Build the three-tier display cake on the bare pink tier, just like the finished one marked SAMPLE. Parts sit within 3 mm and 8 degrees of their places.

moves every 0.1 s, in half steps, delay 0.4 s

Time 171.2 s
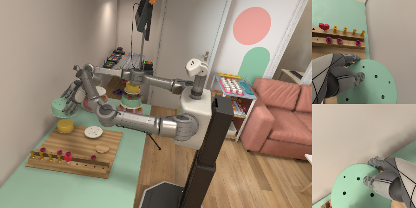C530 R377683551489553416438562547046t526588616i535645615m506656620r477646616e486649597 L379683548429553546505438578046t526412616i535355615m506345621r477355615e458653472

B501493490
Rm500489507 B501492488
Rr500500501 B501491486
B501490485
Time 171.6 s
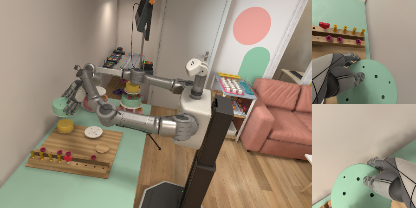C530 R378683555488553416438562548045t526588616i535644615m506655621r477645616e487649599 L380683551430554547505438578045t526412616i535356615m506345621r477354616e457653475

B501489484
B501489484
Ri500498502m500490508 B501490484
B501490484
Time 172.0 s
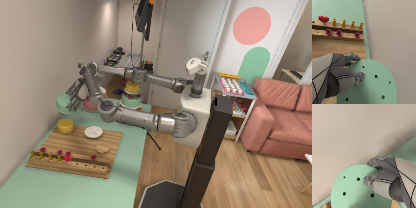C530 R380683567485553417440562551045t526588616i535644615m506655621r477645616e491649607 L382683563432554550508438578045t526412616i535356615m506345621r477354616e457653484

Rm500489508r499500501 Lm500510507 B501491485
B501491487
B501492489
Rm500489509 B501494491
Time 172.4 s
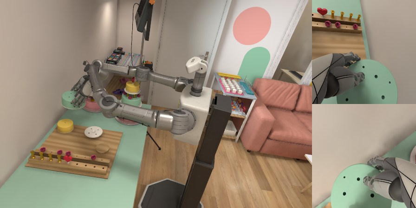C530 R384683581481553418443562553045t526588616i535644615m506655621r477646616e496649616 L385683577434554553512438578045t526412616i535356615m506345621r477354616e456653495

B500496493
Ri501498503r501499500 Li500504503 B500497495
hold
Rm501488509r501498500 B500499498
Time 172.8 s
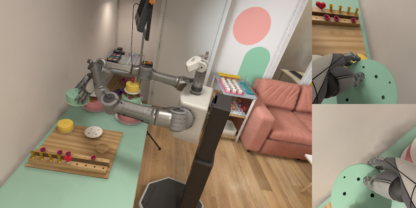C530 R387683591478553418444562555045t526588616i535644615m506655621r476646616e500649622 L388683587436554555514438577045t526412616i535356615m506345621r477354616e456653502

Li500503503 B500498497
Ri500497501m501488508 B501496494
Ri500498500 B501494491
Ri499499500m501488508r500500501 B501492488
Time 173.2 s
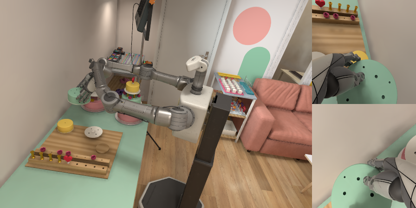C530 R388683594478553418445562556045t526588616i536645616m506655621r477645616e502649623 L389683590437554555515438577045t526412616i535356615m506345621r477354616e457653504

Ri499500498m501489507r500501500 Lm501510508 B501491487
Ri499501497 B501491486
Ri499500496m501489507 Li500505504m501510508 B501490485
Ri500501497m501489508 B501489484
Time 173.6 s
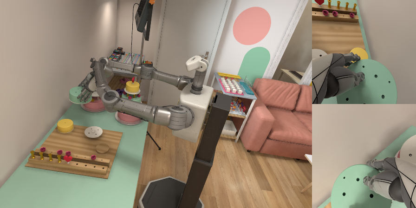C530 R390683601476554419446562557044t526588616i536643617m506654622r477644616e505649628 L391683596438554557517438577046t526412616i535355615m506345620r477354616e457653510

Ri500501499 B501489484
Ri500500501 Li499504503m500510508 B501490484
Ri500500502 B501490485
Ri500499502m501487510 B501491486
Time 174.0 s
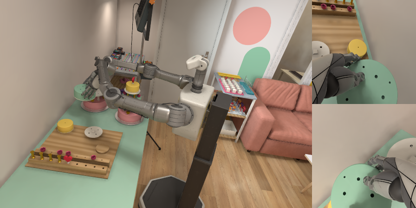C530 R395683613472553420449562559045t526588616i535644613m506655620r477646616e511649635 L396683609441554560520438576045t526412616i536356615m507345621r477354616e457653519

Ri500499502r500499501 Lm500510507 B501492488
Ri500498502 Li499503502 B501494490
Rm501486510 B500495493
Ri499498502 Lm500510507 B500497495
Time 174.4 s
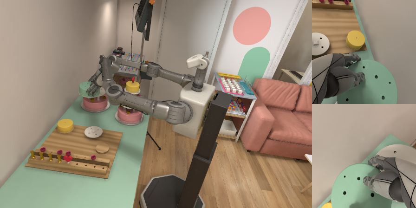C530 R400683625469553421451562561046t526588616i535645613m506656620r477646615e517649642 L401683621443554562523438575045t526412616i535356616m506345622r477354616e459653529

Rm501486510r500499501 Lm500510507
Lm500510507 B501499499
Rr500499501 Li500503502 B501498500
Rm502486510r500499501 B502497500
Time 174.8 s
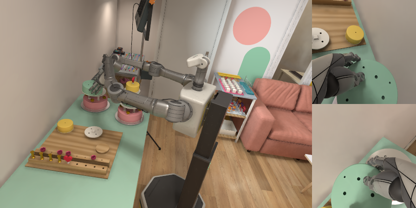C530 R403683632467553422453562563046t526588616i535645614m506655621r477646615e520649646 L404683628445554563525438575045t526412616i535356615m506345621r477354616e460653534

Ri500498502 B503496500
B504494500
Rr500499501 Li500503503 B504493500
Ri499499501m501486510 B505492500
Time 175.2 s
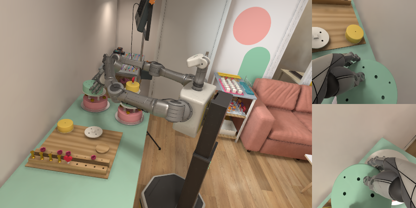C530 R403683633467553422453562563045t526588616i535644615m506655621r477646616e520649647 L404683628445554564525438574045t526412616i535356615m506345621r477354616e460653535

B505491500
Li501503503 B506491500
B506491500
Lm501511508 B506491500
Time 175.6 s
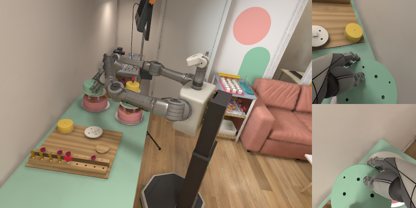C530 R403683636467553422453562563045t526588616i536644615m506655621r477645616e520649650 L404683632445554563525438574045t526412616i535356615m506345621r477354616e459653538

Rr500499500 B505491500
B505492500
B504493500
Rm502487510 B504494500
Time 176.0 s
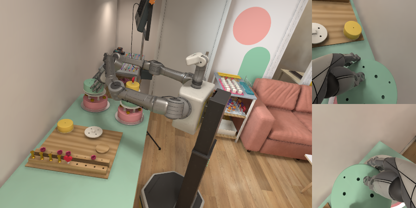C530 R403683641467553422453562563045t526588616i535644615m506654621r477645616e520649655 L404683636445554563525438574046t526412616i535355615m506345621r477354616e459653543

Rr500501500 Li499504502 B503495500
B502496500
B501497500
Rm501486509 Lm500511508
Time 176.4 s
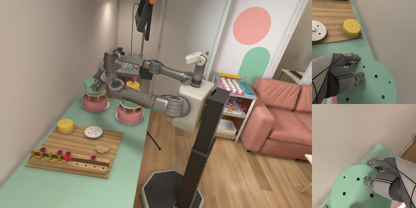C530 R403683644467553422453562563045t526588616i535644615m506655621r477645616e520649658 L404683640445554563525438575045t526412616i536355615m506345621r477354616e459653546

Ri499499500 B501499500
B502498500
B502496500
B503495500
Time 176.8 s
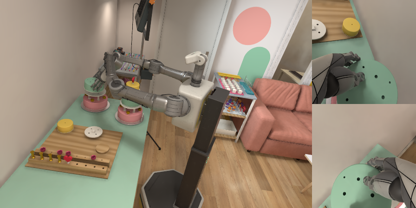C530 R403683646467553422453562563045t526588616i535644615m506655621r477646616e520649660 L404683641445554563525438575045t526412616i535356615m506345621r477354616e459653548

Ri499499501 B504493500
Li500503503 B505492500
B505492500
Li500503503 B505492499
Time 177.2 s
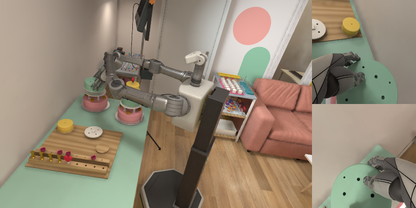C530 R403683647467554422453562563045t526588616i535644615m506655621r477646616e520649661 L403683643445554563525438574045t526412616i535356615m506345621r477354616e459653549

B506491499
B506490500
B506491500
Ri500499501 B505492500
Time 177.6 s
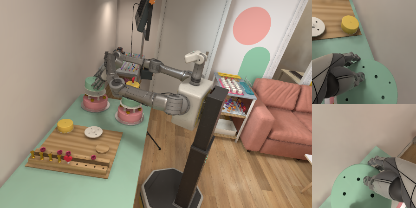C530 R402683651467553422453562563045t526588616i535644615m506655621r477646616e519649665 L403683647445554564525438574045t526412616i535356615m506345621r477354616e459653553

Lm500512509 B504493500
B503494500
B503495500
B502496500
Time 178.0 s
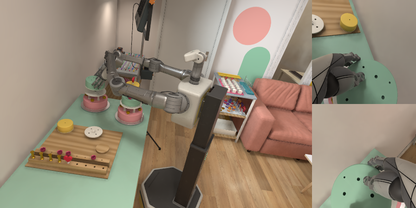C530 R402683656467553422453562563045t526588616i535644615m506655621r477646616e519649670 L403683652445554564525438574045t526412616i535356615m506345621r477354616e458653558

hold
Ri499499502
hold
Rm502486510
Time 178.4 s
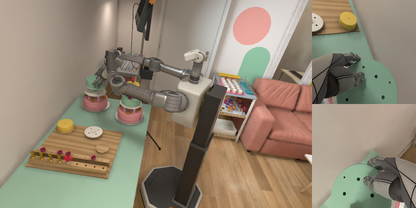C530 R402683658467553422453562563045t526588616i535644615m506655621r477646616e519649672 L403683654445554563525438574045t526412616i535356615m506345621r477354616e458653560

hold
hold
Ri500499501
hold
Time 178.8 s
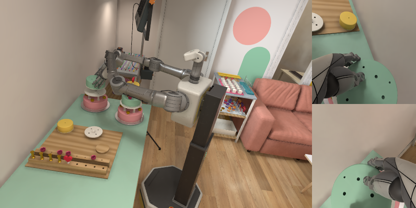C530 R402683658467554422453562563045t526588616i535645615m506655621r477646616e519649672 L403683654445554564525438574045t526412616i535356615m506345621r477354616e458653560

R507496487 L503496503i500503502
R505508483497496497500i500498500 L501508502503502497500
R501522482498494494500m501486510 L499522498503500495500
R498530478498494491500 L497530497504500492500
R498528478498494491500 L496530495505500493500
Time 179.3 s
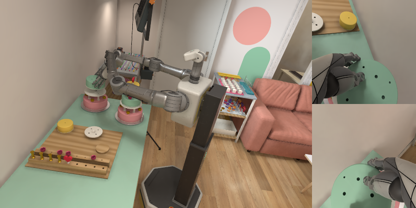C530 R402683658467553422453562563045t526588616i535645615m507655621r477646616e519649672 L403683654445554564525438574045t526412616i535356615m506345621r477354616e458653560

R502518480498496494500m500486510 L499518498505500496500i500502502m500511508
L503502500504502499500
L505494503
hold
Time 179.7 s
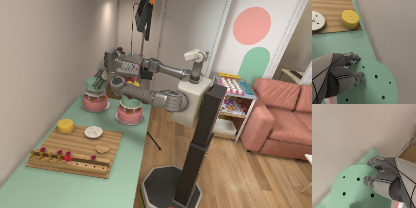C530 R401689657471555422455564562045t526588616i535644614m507655621r477646616e514650663 L402689653446557563521437575045t526412616i535356615m506346622r477354616e458656560

R513494487
hold
Ri500500501
R511500486 L503500503
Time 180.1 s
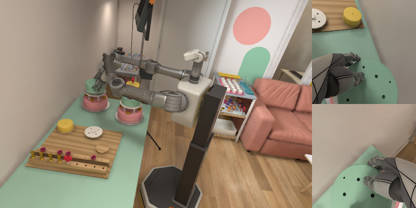C530 R400691657472556422456565562045t526588616i535644615m506655621r477646616e512651660 L402690652447557563520436574045t526412616i535356615m506346622r477354616e458657560

R511504486497500500500 L503504503503504500500m501511507
R511508486m500486509 L503508503
R511506486 L503508503503504500500
R511506486 L503506503504504502500
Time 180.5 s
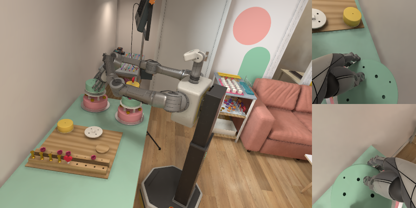C530 R400691657472556422456565562045t526588616i535644615m506655621r477646616e513651660 L402691652447557563520436574045t526412616i535356615m506346622r477354616e458657560

R510504487m500487509 L504504505
R510504487 L505504503
R511504486 L505504503
L503502503m500510508
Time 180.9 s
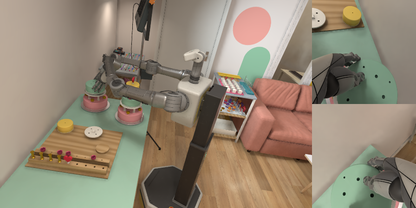C530 R401693657472556422457565563045t526588616i535644615m506654621r477646616e513652661 L402693652448557563521437574045t526412616i535356615m506346621r477354616e458658559

hold
R511498488i499499501
R510498487 Li499503502
hold
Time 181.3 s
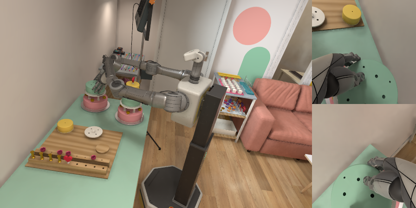C530 R401695656472556422456565563045t526588616i535644615m506654621r477646616e513653661 L402695652448557564521436574045t526412616i535356615m506346621r477354616e458659559

Rm501488509
Li498502502
Re497500497
hold
hold
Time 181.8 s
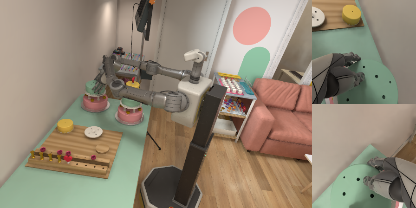C530 R401695657471556422456564563045t526588616i535644615m506654621r477646616e513653661 L402695652448557564521437574045t526412616i536356615m507346621r477354616e458659559

R511496488496500501500m499488509 Li499502502
Ri500499500e500502500
Re499498496
Re494494492 Lm499510508
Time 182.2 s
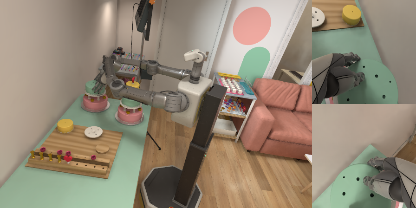C530 R401695656472556423456564563045t526588616i535644615m507654622r477646616e514651663 L402695652448557563521437574045t526412616i535356615m506345621r477354616e458659559

R508498488e494494492
R508498491e493502488 L504498502
R506498495e491518482 L503498497i499503502
R506498501e486534473 L504498492m499510507
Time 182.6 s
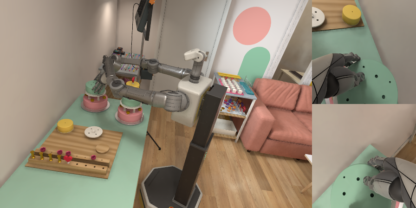C530 R401695656471556423456564563045t526588616i535644615m507655621r477646616e515648665 L402695652448557564521437574045t526412616i535355615m506345621r477354616e458659559

R507498502e482544468 L504498489m500509506
R508498501496498498500i500501500m499491506e486540470 L504496489i500500499
R510500502m500494504e491528482 L504498486i501498499m500505503
R514492504m499496502e497510497 L504488486i501498498m500503502
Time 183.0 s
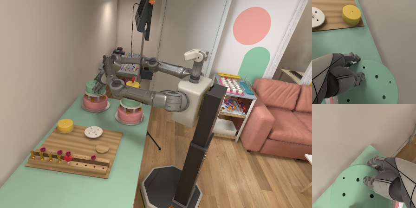C530 R401695657471556422456564563043t526588616i535643615m507652624r477646616e515648664 L402695651448557564522437574043t526412616i535358616m506348624r477354616e458660558

R521480506m499499500e506486513 L506474485i501498499m500501500
R525470508m500502499e511466530 L506462485m501496497
R536460512499504498500m500506496e528440547 L507448477499504498500m501493495
R551452518501510494500m500507495e541426560 L505434462493512495500
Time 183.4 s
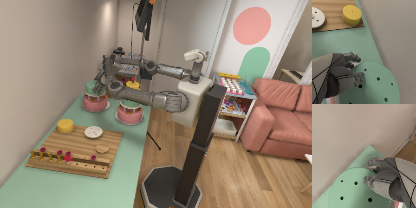C530 R400695659472555422456565562041t526588616i535645615m506646627r477646616e513651661 L403694649448556565522436573041t526412616i535356615m505353627r477354616e456660555

R559452522500516490500m500506495 L503438453489520493500m500496497
R561472518497522484500 L499468452484526490500
R557482516495526478500 L495490455483530488500
R555486517494526479500 L493498457480532488500
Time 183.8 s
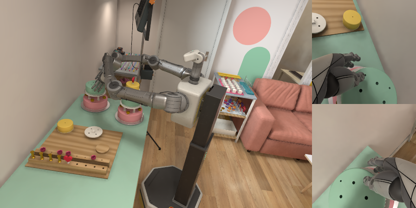C530 R405687663470555422459566563043t526588616i535645615m506651624r477646616e520637671 L403684644451558566524436573045t526412616i535355615m506347622r477354616e454656550

R558488517492526481500 L493498457480532488500
R561486518489528480500 L497496458480532488500
R561484518489528480500 L499496457478532489500
R561484518488526482500 L499498457477530490500
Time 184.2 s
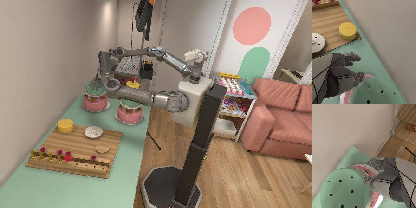C530 R416683667464557426479572566045t526588616i535645615m506655621r477646616e529622679 L403681635470569566534443575045t526412616i535355615m506345621r477354616e451652542

R559484519486526486500e534486526 L496498457477530490500
R560486521484526487500 L494498458477530490500
R560486521483526488500 L496496460477530490500
R563484521481526489500 L497496458475528492500
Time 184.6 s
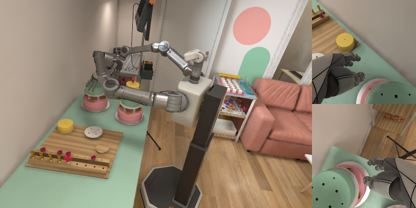C530 R428680671456556430501578562045t526588616i535645615m506655621r477646616e537613684 L403681626490580559547452574045t526412616i535355615m506345621r477354616e450649537

R565484520481528492500 L500498459475528495500
R566484521481528492500e556498534 L499498457475528495500
R563486521481526495500e557506536 L497498458475528495500
R560488521480524498500 L499498460475526495500
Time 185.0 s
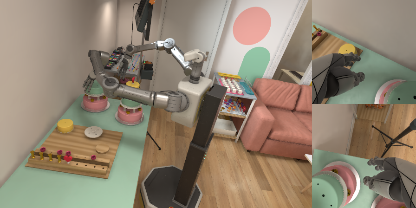C530 R440677676447551433518585550045t526588616i535645615m506655621r477646616e548608691 L403681617507589545559460570045t526412616i535355615m506345621r477354616e450645535

R551488515484520500500 L499500467476522496500
R539490510490514500500 L500498474483516498500
R524494504494508499500 L501498482490510500500e501484507
hold
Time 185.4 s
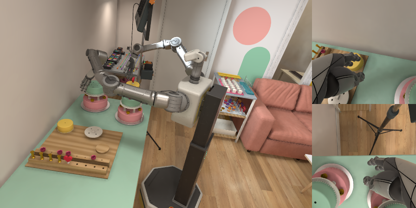C530 R452674680435544438529590533045t526588616i535645615m506655621r477646616e563606698 L402682608518595526571469563045t526412616i535355615m506345621r477354616e450642534

hold
hold
L502498499500500500500
hold
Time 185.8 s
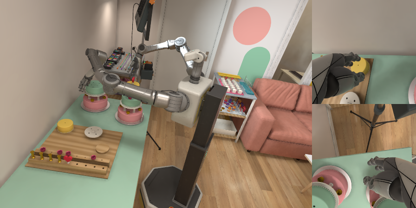C530 R457672682431541441531591526045t526588616i535645615m506655621r477646616e569606700 L402682604520597516576474560045t526412616i535355615m506345621r477354616e450639533

hold
R500496497
hold
hold
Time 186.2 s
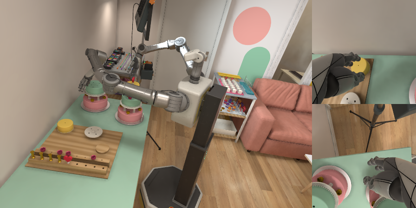C530 R457672682431541441532591527045t526588616i535645615m506655621r477646616e569606700 L402682605520597516576474560045t526412616i535355615m506345621r477354616e450639534

hold
hold
Lt501498498i499498498r500500499
Lt502492494i497495495m499496497r501498498
Lt502490491i495492492m499492493r502494494
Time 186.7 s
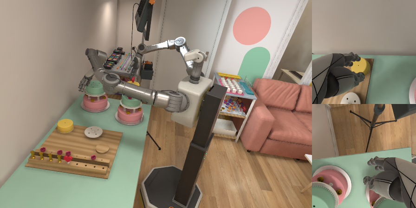C530 R457672682431541441532591527045t526588616i535645615m506655621r477646616e569606700 L402682605520597516576474560045t526412616i535355615m506345621r477354616e450639534

Lt503487488i495492492m499492492r503491491
Lm499495494r503491491
Lt502494494m499496495
Lr501498498
Lt500500499i500505506m500511510r500503503
Lt499506502i501514514m500564527r502535523
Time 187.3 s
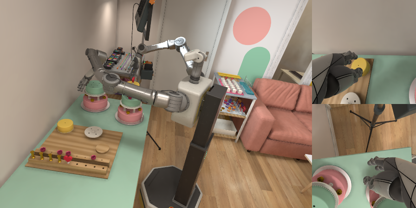C530 R457672682431541441532591527045t526588616i535645615m506655621r477646616e569606700 L402682605520597516576474560042t529400606i530347606m505337614r479347609e450639534

Lt498512502i502528522m501611499r506592515
Lt497517501m501603451r508609469
Lt498512500i501515509m501555434r506575438
Lt499509500i500511505m500512462
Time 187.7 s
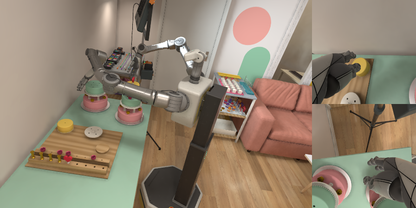C530 R457672682431541441532591527045t526588616i535645615m506655621r477646616e569606700 L402682605520597516576474560035t530396601i529348608m504342618r481346608e450639534

Lt500503499
Lt499503501m500500497r500500493
L502498499500502500500t500502501r500498495
L499492508500508500500
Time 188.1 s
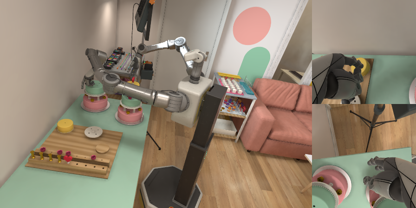C530 R457672682431541441532591527045t526588616i535645615m506655621r477646616e569606700 L402682605520597516576474560000t528411602i531374628m506457577r489461577e450639534

L497490518498516501500m501500497
L494498531498526504500
L493512539498532507500
L490518544498536507500m500500497
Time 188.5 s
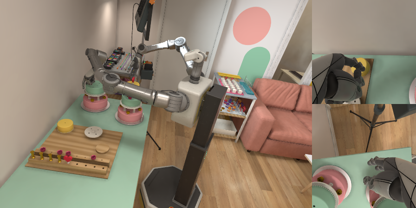C530 R457672682431541441532591527045t526588616i535645615m506655621r477646616e569606700 L402682605520597515577474559000t527414602i531381631m505457574r489460564e450638534

L490520544499538506500
L488520543499538506500
L488520543499538506500
L490518544501538507500m500500498
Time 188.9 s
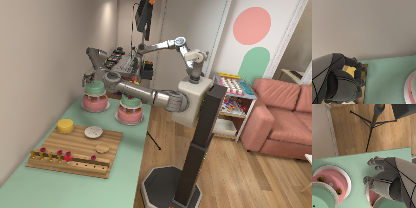C530 R457672682431541441532591527045t526588616i535645615m506655621r477646616e569606700 L400683612520597510587477544000t527414602i531381631m506457573r489459563e451638540

L491518546501538507500
L490520544501538507500
L492524540501534507500
L493530529502526506500
